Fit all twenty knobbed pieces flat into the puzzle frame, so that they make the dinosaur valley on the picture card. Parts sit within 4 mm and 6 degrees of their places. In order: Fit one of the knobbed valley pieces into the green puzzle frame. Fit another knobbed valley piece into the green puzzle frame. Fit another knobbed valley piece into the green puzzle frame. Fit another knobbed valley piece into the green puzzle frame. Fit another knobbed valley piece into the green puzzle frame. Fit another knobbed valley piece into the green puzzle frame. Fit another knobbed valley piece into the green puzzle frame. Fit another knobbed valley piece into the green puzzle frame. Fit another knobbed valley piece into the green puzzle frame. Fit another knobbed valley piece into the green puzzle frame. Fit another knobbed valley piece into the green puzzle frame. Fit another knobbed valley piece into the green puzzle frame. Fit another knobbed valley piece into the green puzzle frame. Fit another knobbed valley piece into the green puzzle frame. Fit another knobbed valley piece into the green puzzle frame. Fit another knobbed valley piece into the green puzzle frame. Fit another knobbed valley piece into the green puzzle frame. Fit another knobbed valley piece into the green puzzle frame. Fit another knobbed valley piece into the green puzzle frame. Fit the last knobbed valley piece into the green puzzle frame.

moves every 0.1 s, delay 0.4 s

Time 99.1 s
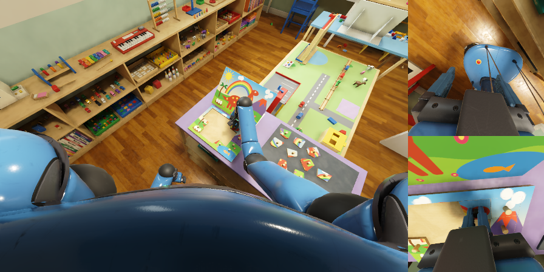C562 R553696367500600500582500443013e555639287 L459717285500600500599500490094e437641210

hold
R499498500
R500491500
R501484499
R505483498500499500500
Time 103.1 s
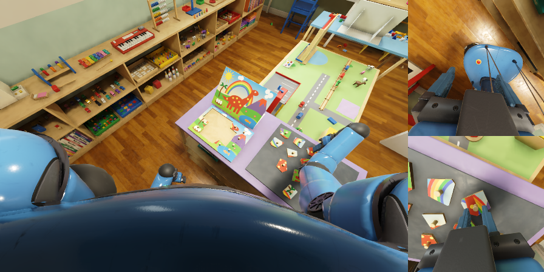C562 R669689323500600500599500484029e604630276 L459717285500600500599500490094e437641210

R500510500
R500505500
hold
hold
hold
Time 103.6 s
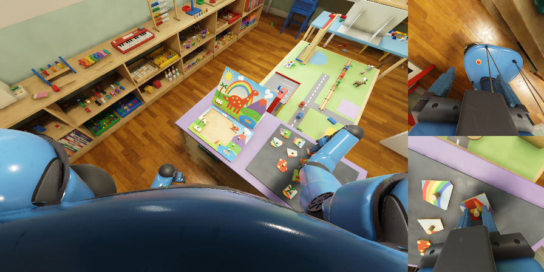C562 R668695324500600500599500484029e604630276 L459717285500600500599500490094e437641210

R500500499500500500472
hold
hold
hold
hold
hold
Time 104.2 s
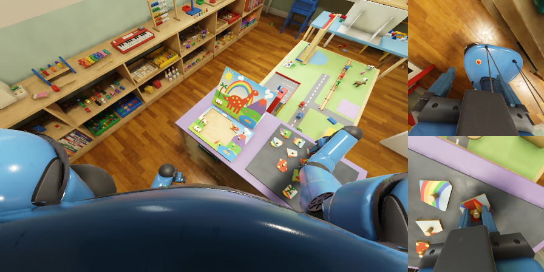C562 R668696323500600500599500484029e604630276 L459717285500600500599500490094e437641210

R500495500
R500488500
R497483501
R491481502500501500500
R481485505500504500500
R468491509500506501500
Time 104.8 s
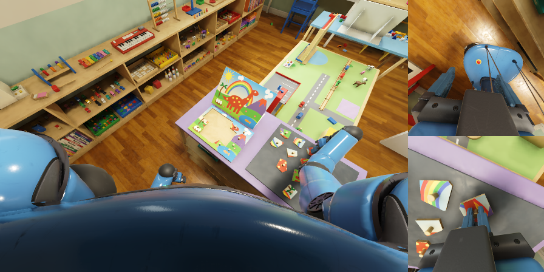C562 R668695323500600500599500484013e604630276 L459717285500600500599500490094e437641210

R455496512500508501500
R443499515500511500500
R437500517499512500500
R435500517499512501500
R436500517500512501500
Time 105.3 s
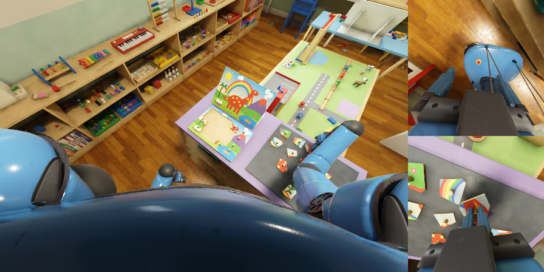C562 R660687326500600500598500479013e598634275 L459717285500600500599500490094e437641210

R436500517501512501500
R436501517500512501500
R435501518500513501500
R435500518500513501500
R436500517500512500500
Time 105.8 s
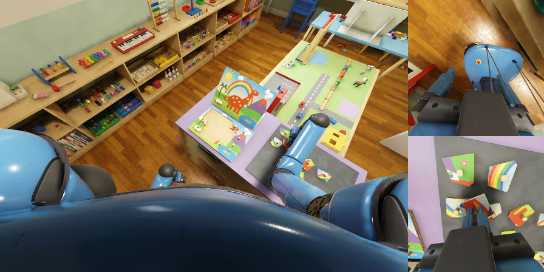C562 R626686335501600500591499458013e579643272 L459717285500600500599500490094e437641210

R436500518500512500500
R436500518501512501500
R435500518501512501500
R435500518500512501500
R441500516500511501500
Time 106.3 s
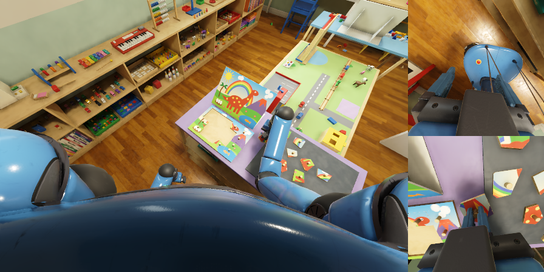C562 R590686344501600499578499438013e566646270 L459717285500600500599500490094e437641210

R452500514500509501500
R465500510500507501500
R478499506501504501500
R488500503501502500500
R495500502500501500500
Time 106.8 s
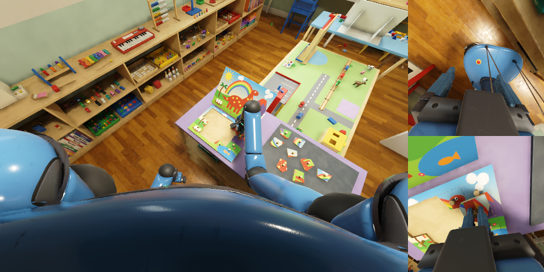C562 R555686353501600500562499422013e556645275 L459717285500600500599500490094e437641210

hold
hold
hold
R499509500
R498518500
